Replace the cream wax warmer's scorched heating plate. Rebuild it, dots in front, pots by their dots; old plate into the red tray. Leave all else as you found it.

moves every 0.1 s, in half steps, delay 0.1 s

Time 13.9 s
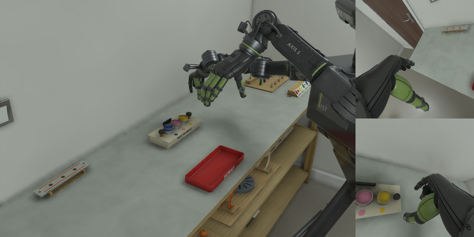C527 R519676654500600500460500592042t515507624i516585625m506544575r490540566l479539560e596647664 L532606495500600500595500531096t515512623i521394624m504394625r487393622l472396602e603590450

R496522504500512500500t500511500i500495500
R494526506500512502500t500503500i500495500
R494530506500514502500t500502500
R494530506500514500500t500502500
R494528506500514500500t500505499i500495499m500500499
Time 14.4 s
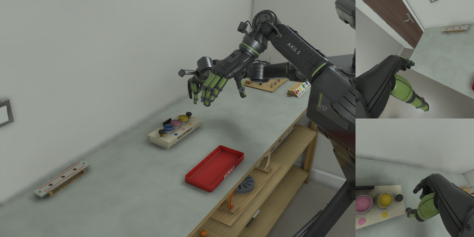C527 R517684656500600500471500596026t515518624i516574625m506544575r490540566l479539560e594651661 L532606495500600500595500531096t515512623i521394624m504394625r487393622l472396602e603590450

R494526506502514502500t502520496i502480496m500500497r500500497l500500498
R494524504502512500500t500507499i500494499m500500499r500500499l500500499
R494522504500510500500t499496501i499505501m500500501r500500501l500499500
R496518504500510502500r500500502l500500501
R498516504500510500500r500500501
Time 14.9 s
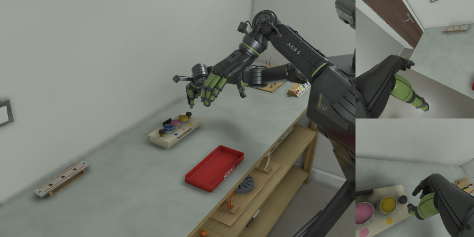C527 R514691658500600500482500598016t515525624i516569625m507544574r490540566l479539559e591656657 L532606495500600500595500531096t515512623i521394624m504394625r487393622l472396602e603590450

R498514504500508500500
R498512502500506500500
R498510500500506502500
R500508500
R500504502500504500500
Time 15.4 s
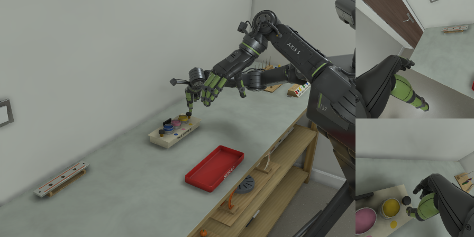C527 R513695658500600500489500599023t514520624i515573625m506544575r490540566l478539559e589658655 L532606495500600500595500531096t515512623i521394624m504394625r487393622l472396602e603590450

R502502502
R502500500
hold
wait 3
R504494498
hold
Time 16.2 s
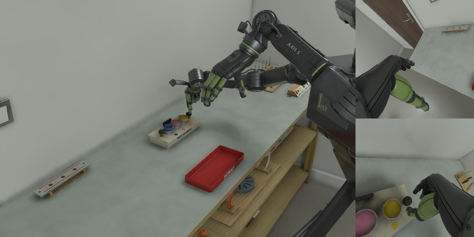C527 R512696659500600500491500600023t514520624i515573625m506544575r490540566l478539559e589659654 L532606495500600500595500531096t515512623i521394624m504394625r487393622l472396602e603590450

R504494498
R504496498
hold
hold
R500512498
R498526496
